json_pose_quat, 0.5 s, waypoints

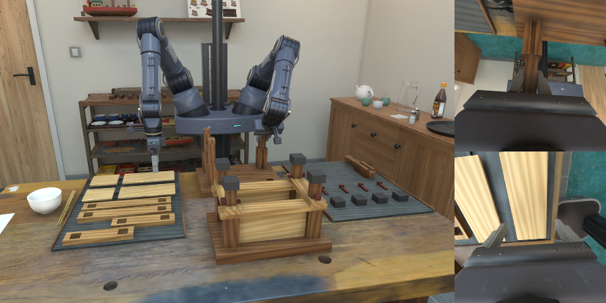R 429 -323 76, 0 0 -100, -100 0 0, 103. L 431 115 161, -71 -1 -71, 1 -100 0, 26. Base. Camera 1673 -254 562, -93 16 -34, 18 98 0
{"right": {"position": [0.429, -0.323, 0.076], "rotation": [0.002, -0.708, 0.706, 0.000], "gripper": 0.103}, "left": {"position": [0.431, 0.115, 0.161], "rotation": [0.003, 0.923, 0.002, -0.384], "gripper": 0.026}, "base": [0.000, 0.000, 0.000]}

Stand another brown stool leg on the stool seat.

{"left": {"position": [0.431, 0.115, 0.160], "gripper": 0.040}}
